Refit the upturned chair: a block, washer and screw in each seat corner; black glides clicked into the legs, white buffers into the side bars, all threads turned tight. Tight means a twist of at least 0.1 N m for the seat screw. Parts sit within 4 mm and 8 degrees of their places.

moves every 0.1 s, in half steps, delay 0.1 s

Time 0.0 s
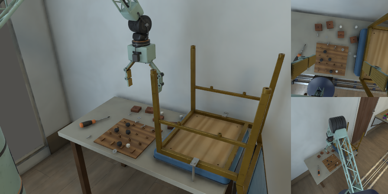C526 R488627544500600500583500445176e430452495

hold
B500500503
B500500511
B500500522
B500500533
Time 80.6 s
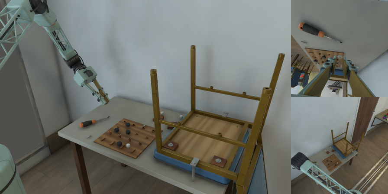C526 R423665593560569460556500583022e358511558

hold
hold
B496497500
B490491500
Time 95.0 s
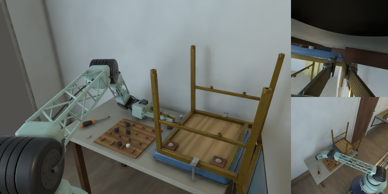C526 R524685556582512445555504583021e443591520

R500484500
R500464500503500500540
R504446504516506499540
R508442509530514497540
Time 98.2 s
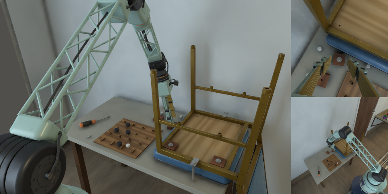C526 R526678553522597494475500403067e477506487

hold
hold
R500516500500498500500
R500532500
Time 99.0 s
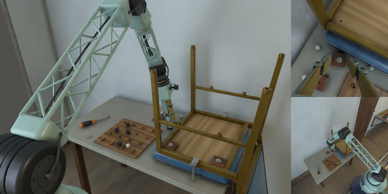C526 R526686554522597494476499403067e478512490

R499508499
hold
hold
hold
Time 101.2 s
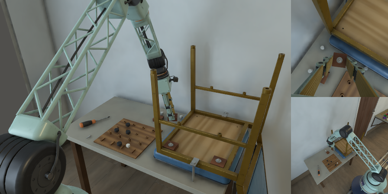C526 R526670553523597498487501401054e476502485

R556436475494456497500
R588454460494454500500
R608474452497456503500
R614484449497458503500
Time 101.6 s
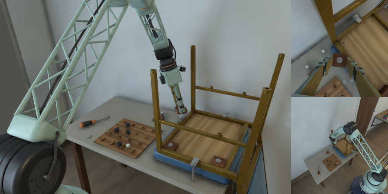C526 R540658547525597503521498402054e480490474

R615490448497462503500
R617496447497464500500
R615498448499464499500
R615500448499464499500
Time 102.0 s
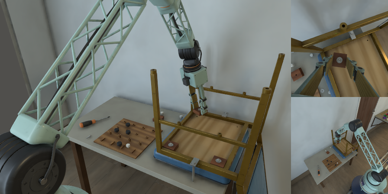C526 R565656536520598508549497413054e497489463

R612502448500464500500
R611504449500464500500
R602506452501464499500
R592508456503464497500
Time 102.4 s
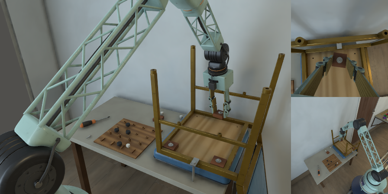C526 R590657525515598513571498429054e513493453

R568508467504470499500
R540510479504478499500
R519506491503488497500
hold
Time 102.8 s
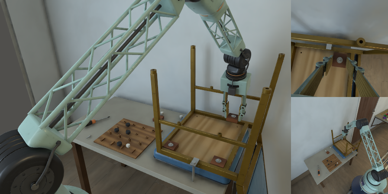C526 R603659518512598518584500445054e525498446

hold
hold
hold
hold
R504516502
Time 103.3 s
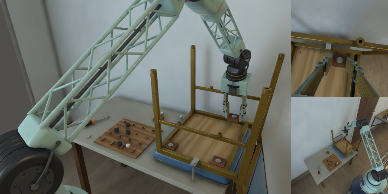C526 R603658518513597519584499446054e525497445

R510530505503500500500
R508536506
R503530503
R501524501
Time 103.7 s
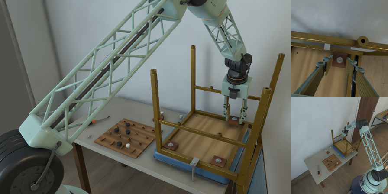C526 R604664519512597519584500446054e527501447

R500520500
R499512499
R500512500
hold
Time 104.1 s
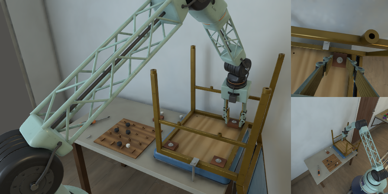C526 R604668519513597520584500446054e528504448

R501502501
R503500503
R504500504
hold
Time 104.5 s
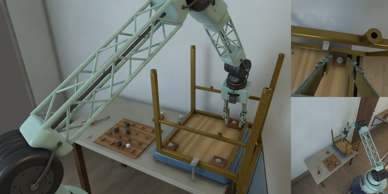C526 R605669519513597520584500446054e529505448

hold
R500500503501500499510
R500500503500500500507
hold
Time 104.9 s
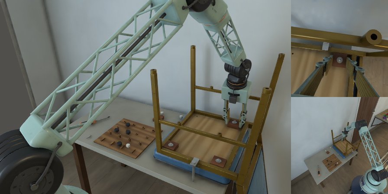C526 R605669520513597520584500446054e529505448

hold
hold
hold
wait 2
R497496500490502493500
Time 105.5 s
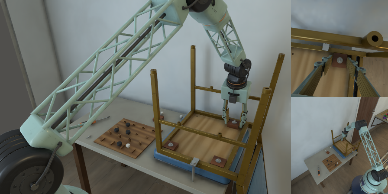C526 R605669520513597520584500446062e529505448

R494492503482504487500
R493488507478504485500
R497490503478504485500
R504494499485504489500
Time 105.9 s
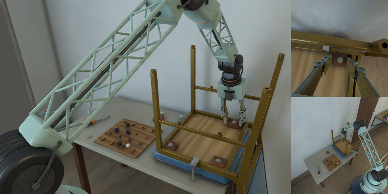C526 R604667520519598510583489445062e524504453

R513498493
R517500489
R516500491
R513500491
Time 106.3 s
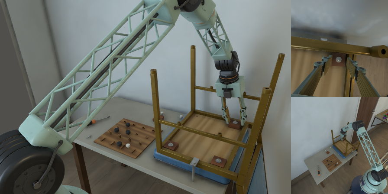C526 R606667519524597503581482444062e523506455

R512500492
R509498495
R506500497
hold
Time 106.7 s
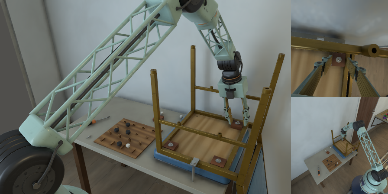C526 R609666517524597503581482444062e524506454

R500500500
hold
hold
R490484498
R480466496499498499468
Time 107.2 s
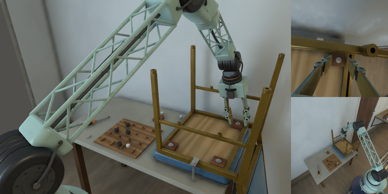C526 R609666517524597503581482444062e524506454

R468446494496496498500
R452444495489492500500
R422456498477484499500
R395476504467474500500
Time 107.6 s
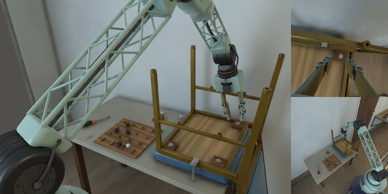C526 R602657516525597501583479448044e517497453

R381492509460468498500
R375494509458466495500
R373498513459464494500
R373502513461462493500
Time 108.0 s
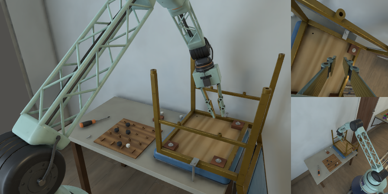C526 R577653517530594484591467474030e501492463

R373506513459462491500
R373510516458462490500
R376514519458462490500
R376518519456462491500
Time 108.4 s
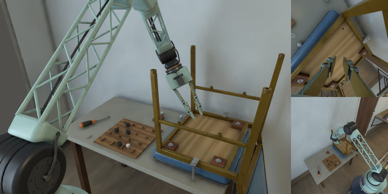C526 R550654520544585469590458512030e479493477

R377524521455462493500
R382538519451462494500
R390556520446460498500
R403572522445460502500
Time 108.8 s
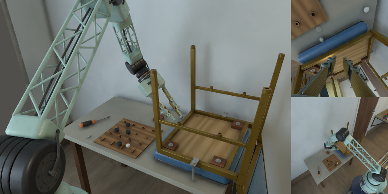C526 R524659525560569460578463551030e457503493

R425584522449464506500
R447590519456470508500
R470574512467478509500
R486550508481486506500
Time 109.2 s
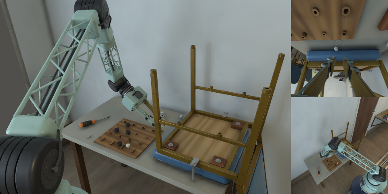C526 R507676529570555454560491579030e441528508

R497522503494494505500
R500508500
hold
hold
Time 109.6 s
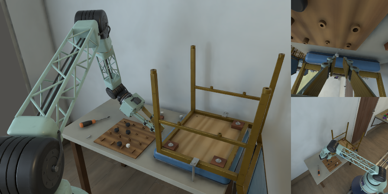C526 R505682530571552453555500583030e439535511

R500514500
R500528503
R501534501
R500532500
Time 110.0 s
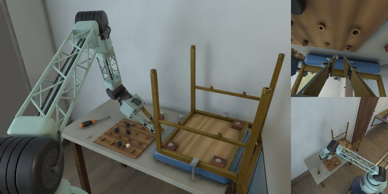C526 R505685530570553453555500583030e439537512

R500524500
R500516500
hold
hold
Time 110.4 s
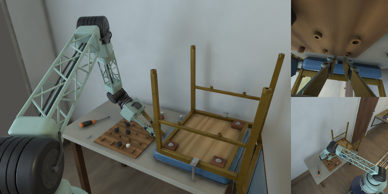C526 R505691530571553453556500583030e439542513

R500502500500500500490
hold
hold
hold
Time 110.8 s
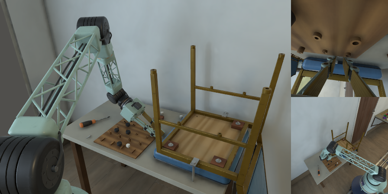C526 R505691530571553453556500583026e439542514

R500502500
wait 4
R500500500
hold
hold
hold
R500484500
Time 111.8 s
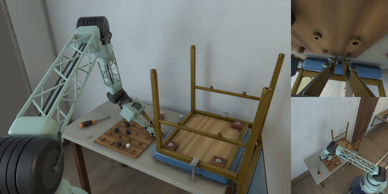C526 R505691530571553453555500583022e439542513

R500466503
R499456517501494501500
R500458538501488504500
R499470569501478504500
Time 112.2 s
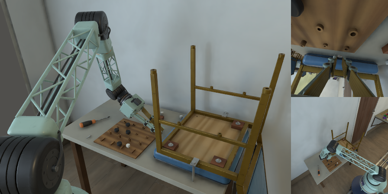C526 R505684533572554456553500585022e439537512

R499486596503468503500
R498494613503462500500
R498494619501458499500
R498496616500458497500
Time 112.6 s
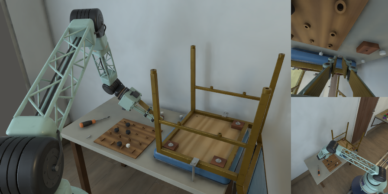C526 R505680554578556473532501595022e434534511

R499494605500462494500
R500496579503470494500
R499498550503480494500
R500500524503488497500
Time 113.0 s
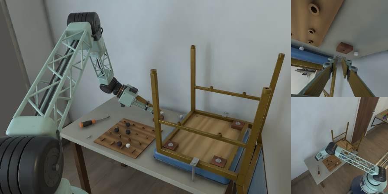C526 R505679574584553491510501599022e430537513

R500502508
hold
hold
R499512499
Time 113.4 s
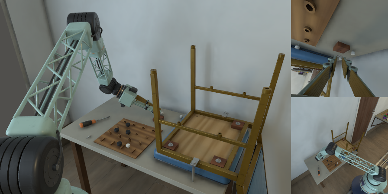C526 R505679576585553494507500600022e430537513

R497522500
R497526500
R499522501
R499518501
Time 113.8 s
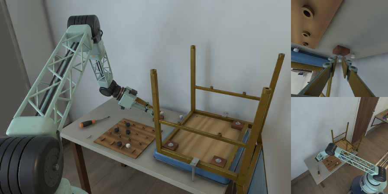C526 R504683576585553494507500600022e430540514

R500512500
hold
R500502500
hold
R500500500
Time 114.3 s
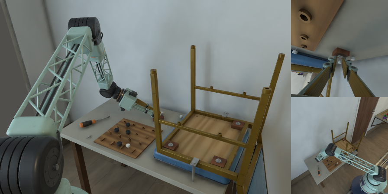C526 R504685576585553494507500600022e429543514

R500498500500500500506
hold
hold
hold
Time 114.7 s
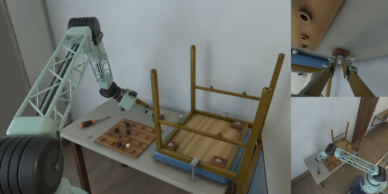C526 R504685576585553494507500600026e429543514

hold
hold
R500484500
R496468498499498501492
R476464492494496508500
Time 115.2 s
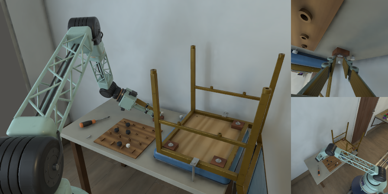C526 R504684576585553494506500600028e429542514

R453472484489494518500
R422482474482490528500
R399490468476486536500
R385494461476484541500
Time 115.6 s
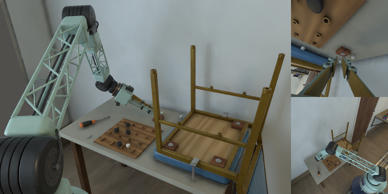C526 R495678572579562495500508600020e426528510

R383496461476482544500
R383498461478480544500
R383502461480480543500
R383504458483478543500
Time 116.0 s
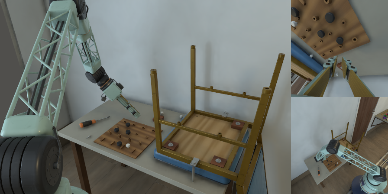C526 R469677564560580494480522596020e420512502

R383508458486476543500
R384510457488476543500
R384512457493476542500
R383514458494474541500
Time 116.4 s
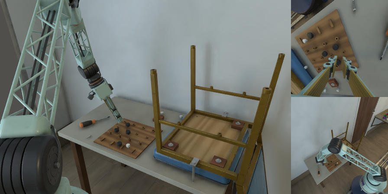C526 R444678555537593495456522587020e416501495

R384514457496472539500
R393516460499474537500
R404514464501478534500
R426512473500484527500
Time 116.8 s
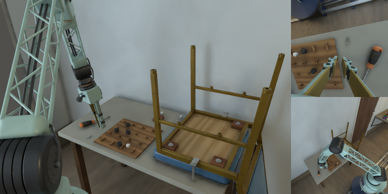C526 R419681546514599499435510575020e412494490

R451506482499488520500
R476504492499494514500
hold
hold
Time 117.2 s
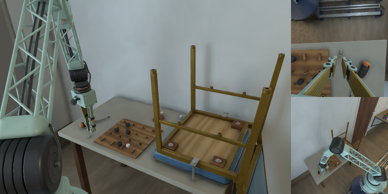C526 R408683542503600501427501569020e411492489

hold
hold
R503508500499504501500
R504514502500506500500
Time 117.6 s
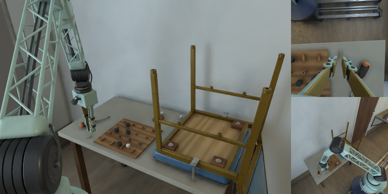C526 R408683542500600501427500569020e412492489

R504522502500506500500
R503524500
R503526500500502500500
R500522500
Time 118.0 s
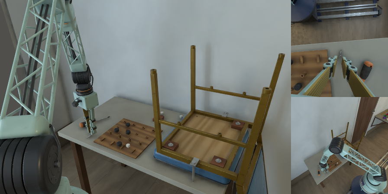C526 R409687542500600500430500572020e412496492

R500516500
R500510500
hold
hold
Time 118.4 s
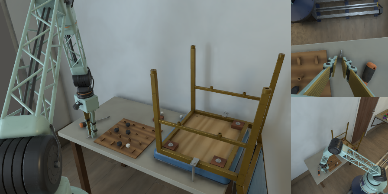C526 R409691542500600500430500572020e412499494

hold
R496500501
R493500501
hold
hold
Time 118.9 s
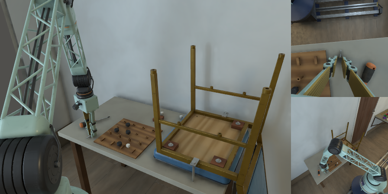C526 R408691542500600500430500572020e412499494

hold
R500500500500500500488
hold
hold
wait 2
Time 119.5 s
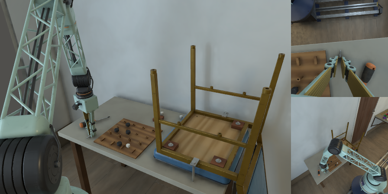C526 R408691542500600500430500572010e411499494

hold
R500500500500500500497
hold
hold
R500482500
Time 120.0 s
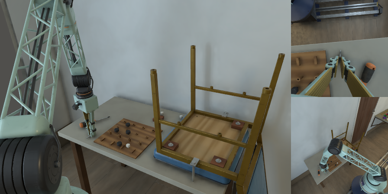C526 R408691542500600500430500572009e411499494

R503464500
R518450505495508494500
R539454513489516485500
R564462522483524475500
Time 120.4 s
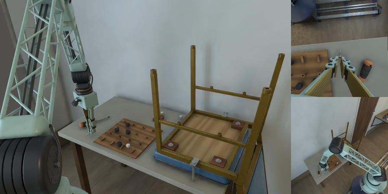C526 R409684542501600499432502573009e412494491

R587470529480532467500
R603476535480538458500
R613476540481540450500
R619482543487540441500
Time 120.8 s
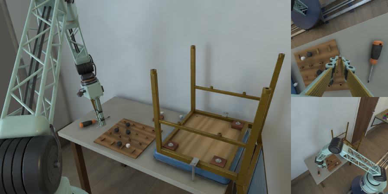C526 R427677548520597483453524585009e414499494

R621490543493538436500
R619496543500532432500
R617504544503528429500
R610506543506522429500
